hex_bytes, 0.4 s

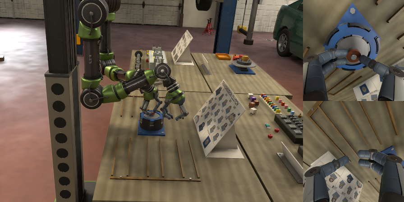R 137 644 1287, 0 100 0, -88 0 48, 19, tips 0 -18 130, 12 17 131, -12 18 131. L 40 734 1532, 10 100 -1, 78 -7 62, 25, tips 0 21 128, 12 -21 131, -12 -21 131. Base. Camera 1650, 2 40 92, 100 -5 0

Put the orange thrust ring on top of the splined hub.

800800800800800800DA78008008008008008008008008007FF800809800800800AB78008548158007C48008007BA801800800800
